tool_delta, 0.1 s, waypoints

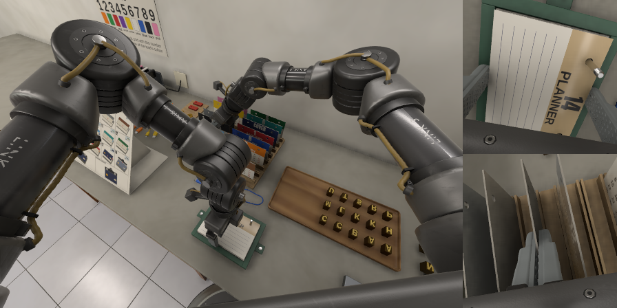R -65 491 573, -49 82 30, 54 2 84, 1. L -17 552 202, -1 100 0, 50 1 87, 104. Base. Head -6 50. Camera 584, 0 76 65, 100 0 0

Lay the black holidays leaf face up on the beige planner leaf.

R509500488500500500499 L500500502499499500506 B500500500 E500500
